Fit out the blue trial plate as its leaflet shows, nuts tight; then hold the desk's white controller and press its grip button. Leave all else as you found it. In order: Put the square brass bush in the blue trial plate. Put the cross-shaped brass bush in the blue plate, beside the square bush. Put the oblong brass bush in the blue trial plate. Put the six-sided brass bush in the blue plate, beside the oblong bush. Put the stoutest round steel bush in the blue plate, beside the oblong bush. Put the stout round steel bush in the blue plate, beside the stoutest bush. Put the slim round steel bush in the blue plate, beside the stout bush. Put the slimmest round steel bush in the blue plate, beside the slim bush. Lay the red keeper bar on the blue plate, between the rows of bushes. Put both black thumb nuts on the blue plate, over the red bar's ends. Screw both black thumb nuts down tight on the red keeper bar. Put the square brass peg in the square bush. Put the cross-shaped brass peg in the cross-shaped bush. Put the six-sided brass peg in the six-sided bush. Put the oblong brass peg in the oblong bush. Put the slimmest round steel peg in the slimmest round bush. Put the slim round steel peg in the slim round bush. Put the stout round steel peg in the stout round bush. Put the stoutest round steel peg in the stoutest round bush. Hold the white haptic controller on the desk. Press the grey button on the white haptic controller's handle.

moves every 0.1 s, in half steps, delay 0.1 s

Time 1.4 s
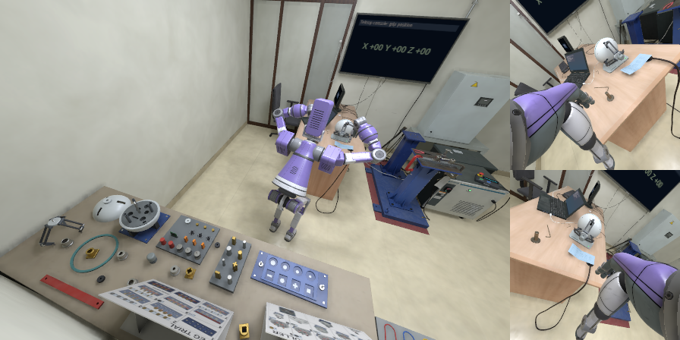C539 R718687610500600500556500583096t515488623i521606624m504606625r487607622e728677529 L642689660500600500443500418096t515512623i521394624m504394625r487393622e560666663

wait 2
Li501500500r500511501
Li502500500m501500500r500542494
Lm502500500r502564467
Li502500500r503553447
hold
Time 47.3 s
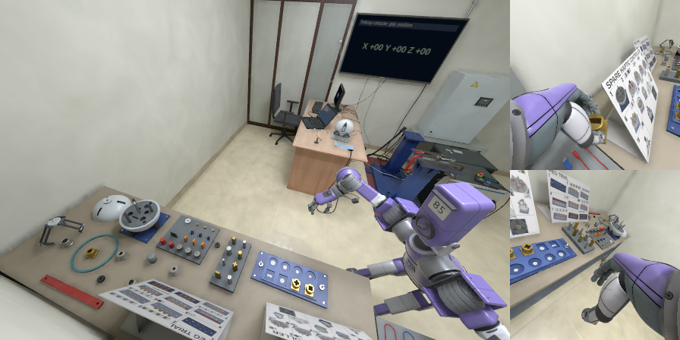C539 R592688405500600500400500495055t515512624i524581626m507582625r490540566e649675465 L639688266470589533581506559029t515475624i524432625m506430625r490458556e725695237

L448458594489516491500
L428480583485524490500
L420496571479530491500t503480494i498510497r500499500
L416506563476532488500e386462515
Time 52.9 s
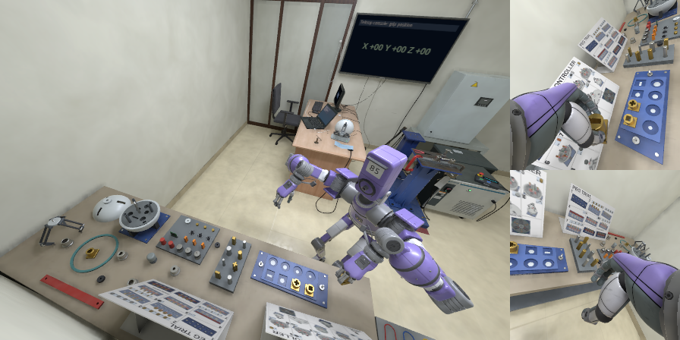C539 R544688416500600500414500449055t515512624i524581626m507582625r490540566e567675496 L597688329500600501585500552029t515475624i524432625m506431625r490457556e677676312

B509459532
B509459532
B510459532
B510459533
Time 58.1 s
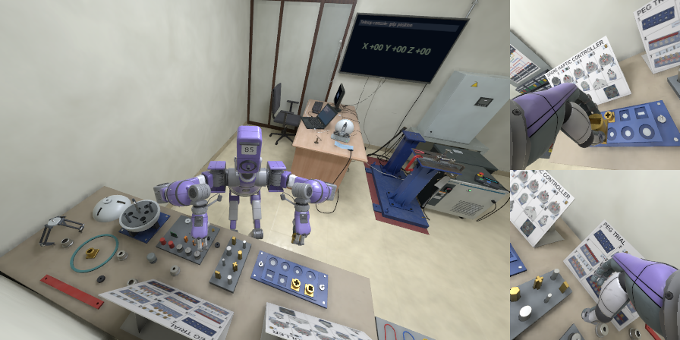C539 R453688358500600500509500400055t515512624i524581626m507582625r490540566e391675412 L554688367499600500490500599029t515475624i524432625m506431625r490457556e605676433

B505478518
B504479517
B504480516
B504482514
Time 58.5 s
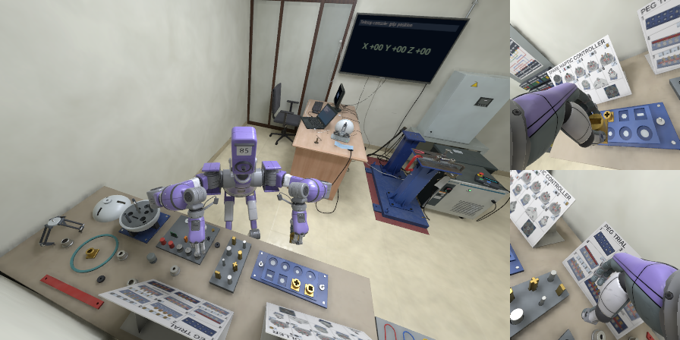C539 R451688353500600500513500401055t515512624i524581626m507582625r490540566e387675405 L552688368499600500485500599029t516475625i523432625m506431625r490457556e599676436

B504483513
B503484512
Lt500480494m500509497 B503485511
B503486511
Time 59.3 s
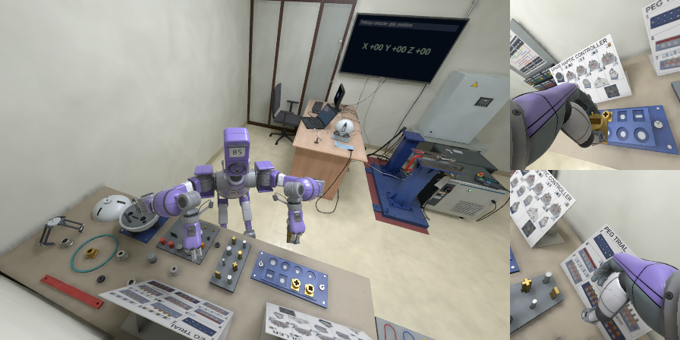C539 R449688348500600500520500402055t515512624i524581626m507582625r490540566e381675395 L549688368499600500479500598029t515475625i523432625m506431625r490457556e592676439

B502493505
B501494505
B501495504
B501496503
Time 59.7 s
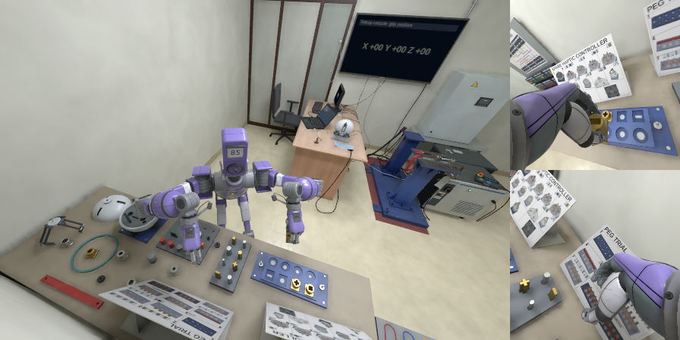C539 R449688346500600500521500402055t515512624i524581626m507582625r490540566e380675393 L548688368499600500478500597029t515475625i523432625m506431625r490457556e590676439

B501497502
hold
hold
hold
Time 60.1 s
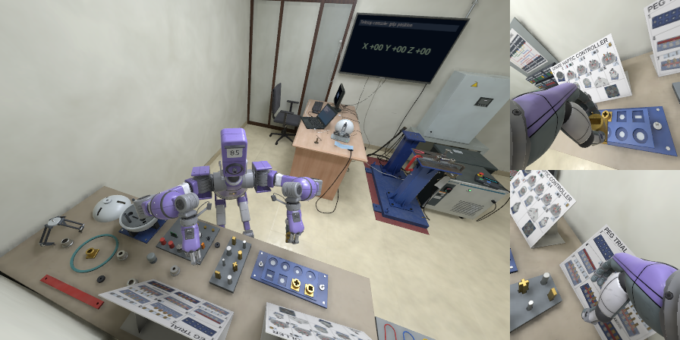C539 R449688346500600500521500402055t515512624i524581626m507582625r490540566e380675392 L548688368499600500477500597029t515475625i523432625m506431625r490457556e589676439

L492514491497502503500
L481532479495504509500
L471554466492508516500
L466566459489510519500
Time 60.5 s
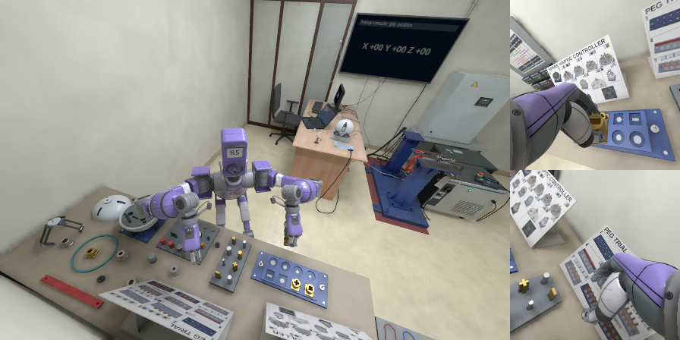C539 R449688346500600500521500402055t515512624i524581626m507582625r490540566e380675392 L544694364493600497480501598029t515475625i523432625m506431625r490457556e590680439

L463576454488510521500
L458580450488510524500
L457582449487510525500e501548496
L458582450486510523500
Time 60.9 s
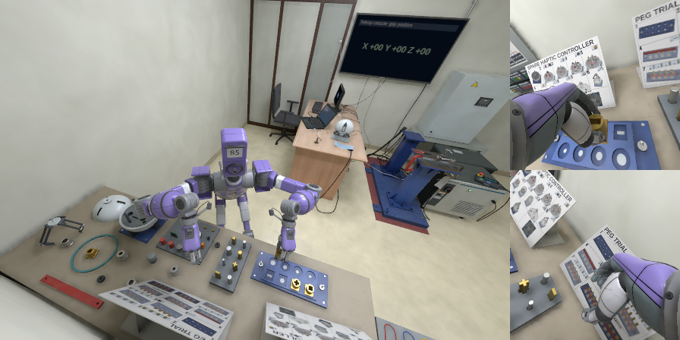C539 R449688346500600500521500402055t515512624i524581626m507582625r490540566e380675392 L535710354477597491487507599029t515475625i523432625m506431625r490457556e590690437

L468580460489508519500
L476576472491506514500
L489566485494504508500
L495556493
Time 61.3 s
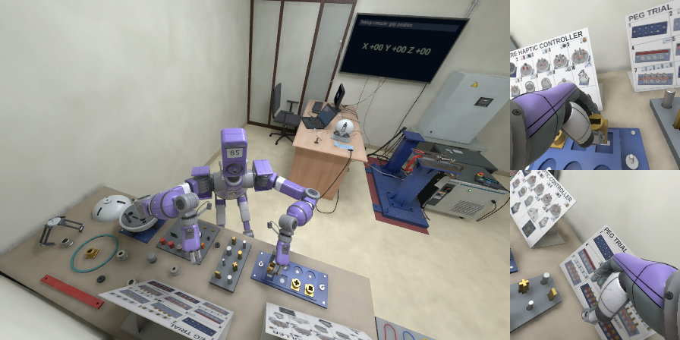C539 R449688346500600500521500402055t515512624i524581626m507582625r490540566e380675392 L530726348467594486491511599029t515475624i523432625m506431625r490457556e590699437

L500546500
L499540502
L500522500
hold
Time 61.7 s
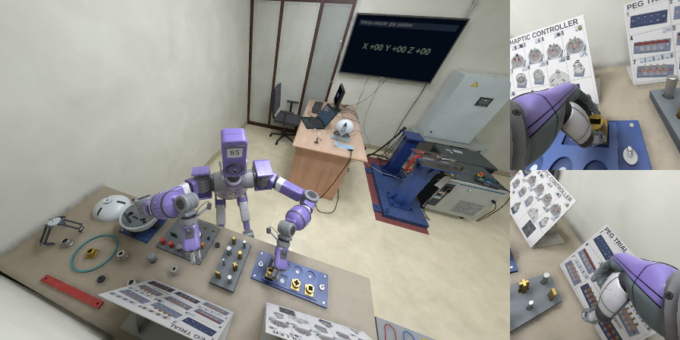C539 R449688346500600500521500402055t515512624i524581626m507582625r490540566e380675392 L530734347467593486491512599029t515475624i523432625m506431625r490457556e590703438

hold
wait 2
L500504500500500503500
L501512498
L501514498500500503500e502502504
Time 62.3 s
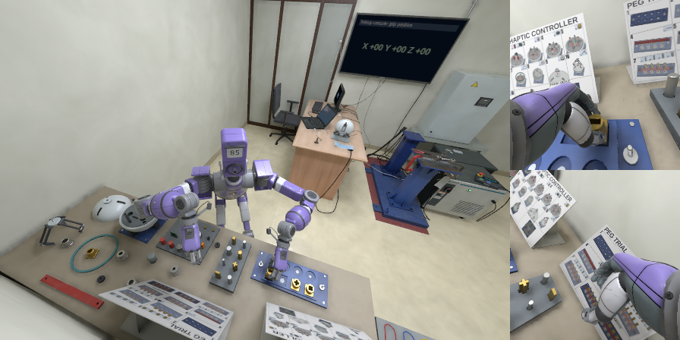C539 R449688346500600500521500402055t515512624i524581626m507582625r490540566e380675392 L530735347466593486490511599029t515475624i523432625m506431625r490457556e590704438

L500514500e500496500
L500510500e500498500
L502512501
L500508500
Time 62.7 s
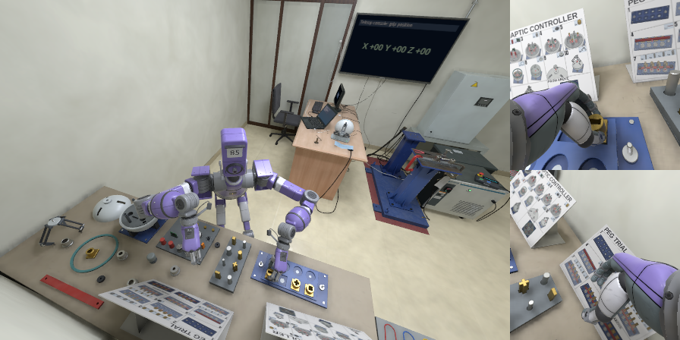C539 R449688346500600500521500402055t515512624i524581626m507582625r490540566e380675392 L530738347465593486490511599029t515476624i523433625m506431625r490457556e590704438

hold
hold
L500502500t500489498i500505499m500505499
Lt500501500i500501500m500501500
L500502500500502500500i500499500m500499500
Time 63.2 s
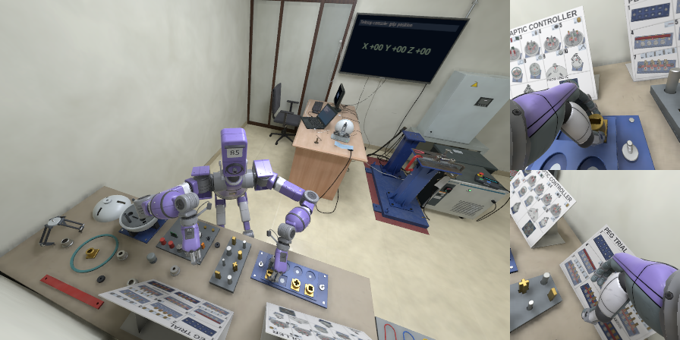C539 R449688346500600500521500402055t515512624i524581626m507582625r490540566e380675392 L530739347465593486490511599030t515476625i523432625m506431626r490457556e590704438

L500498500t500502500i499498500m500498500
L500480500t500502500i500498500m500498500
L500458500t500502500i500497500m500497500
L500440503t500506500i500492500m500494500r500501504
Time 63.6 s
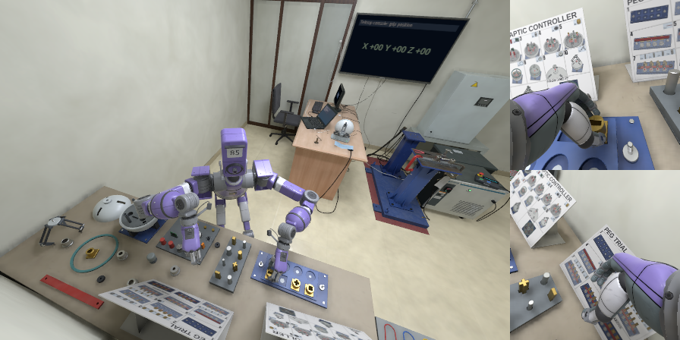C539 R449688346500600500521500402055t515512624i524581626m507582625r490540566e380675392 L530735347465593486491511599035t515479625i523429625m506428626r490457556e590702438

L503434505501498496500t500502500i500497501m500498500r500501505
L513426516505496491500t500506500i500493501m500494500r500501505
L521420528507494488500t500506499i501495500m500494499r500501505
L529414540510492482500t500506500r500501505
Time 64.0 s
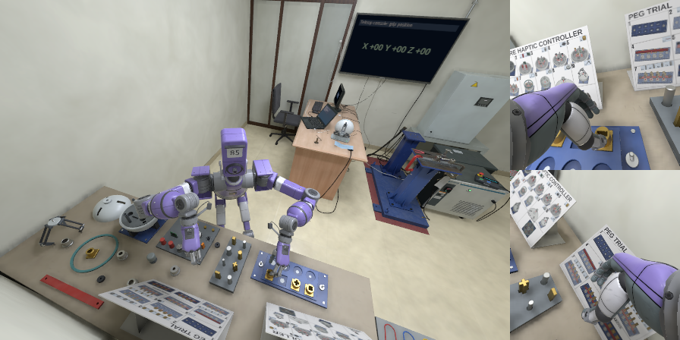C539 R449688346500600500521500402055t515512624i524581626m507582625r490540566e380675392 L532720350470595488489509599048t515484625i523422626m506422626r490458562e590696438

L533410548511490478500i500497500m500497500r500501504e504438508
L536408551512490476500r500501502
L538408552513490475500i500499500
L534416549514492477500
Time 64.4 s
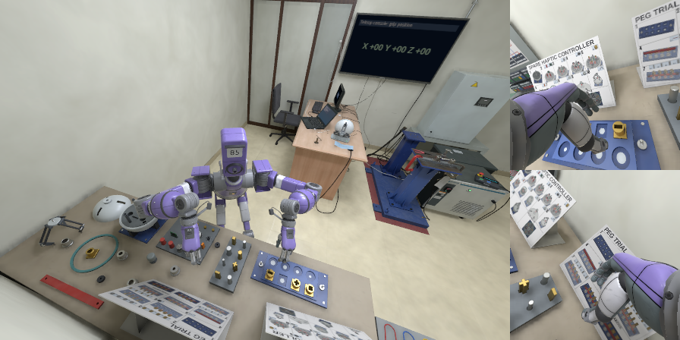C539 R449688346500600500521500402055t515512624i524581626m507582625r490540566e380675392 L540702360486599493483504598054t515488625i523419626m506419625r490460566e591684439

L531420544512492479500
L524438533510492482500
L518456522507494488500
L510476513504498493500
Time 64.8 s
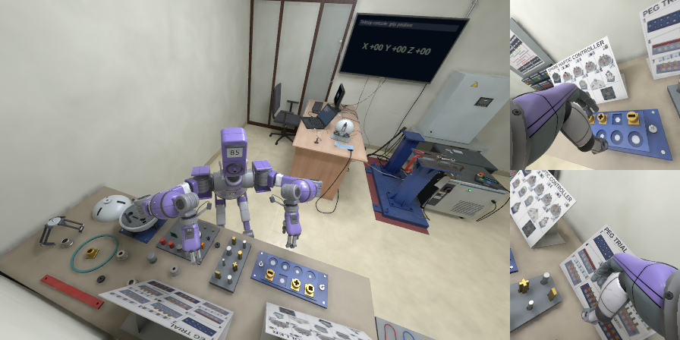C539 R449688346500600500521500402055t515512624i524581626m507582625r490540566e380675392 L546689368498600499478500598054t515488625i524419625m506419626r490460566e589677439

L503492503503500497500
L500500500
hold
B500500499
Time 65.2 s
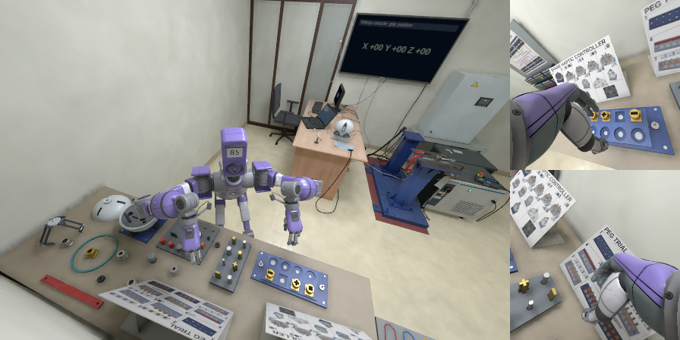C539 R449688346500600500521500402055t515512624i524581626m507582625r490540566e380675392 L546688369500600500478500598054t515488625i524419625m506419626r490460566e589676439

B496499491
B489497477
B480495459
B472493445
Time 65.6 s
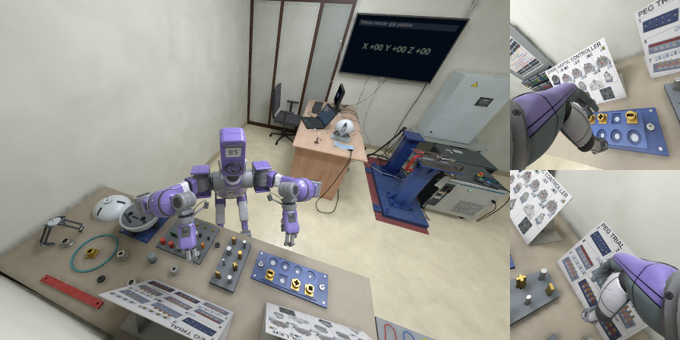C539 R439688350500600500516500401055t515512624i524581626m507582625r490540566e373675401 L538688367499600501484499599054t515488625i524419625m506419626r490460566e584676435

B467492434
B464492428
B464493426
B466493431
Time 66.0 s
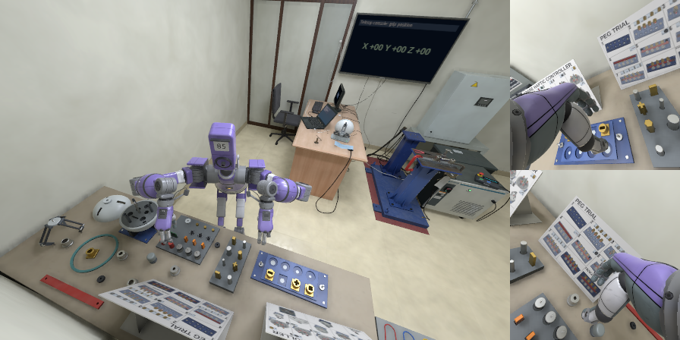C539 R407688373500600500496500400055t515512624i524581626m507582625r490540566e352675435 L507688370500600501504499600054t515488625i524419625m506419626r490460566e566676427

B471494441
B478495454
B486497469
B494498485
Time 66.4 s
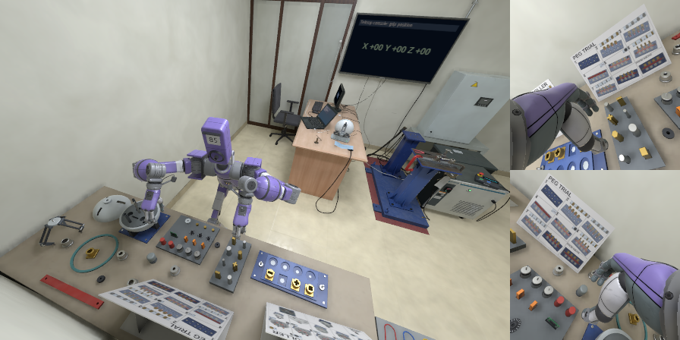C539 R387688392500600500482500402055t515512624i524581626m507582625r490540566e342675461 L486688375500600500518500598054t515488625i524419625m506419626r490460566e553676423

B501497494
B506492492
B510486484
B513479477
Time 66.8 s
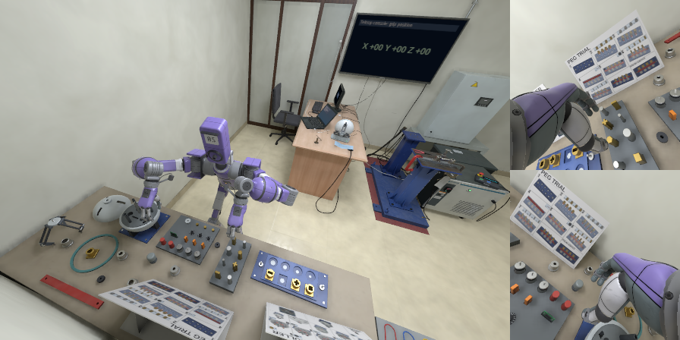C539 R381688393500600500479500402055t515512624i524581626m507582625r490540566e338675463 L480688373500600500521500598054t515488625i524419625m506419626r490460566e547676419

B516474470
B518470465
B520466460
B522463457
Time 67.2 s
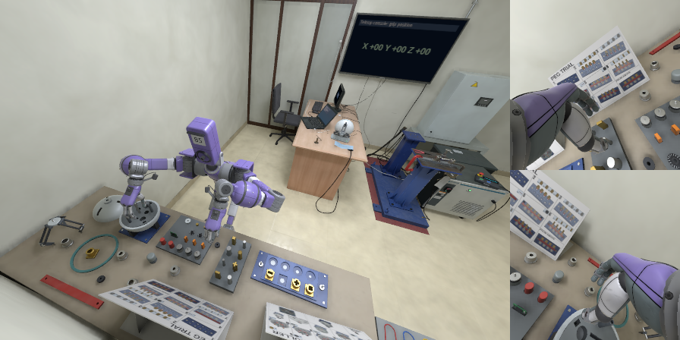C539 R357688396500600500470500405055t515512624i524581626m507582625r490540566e320675470 L453688367500600500530500595054t515488625i524419625m506419626r490460566e524676406

B523462455
B524461454
B524461455
B523462456
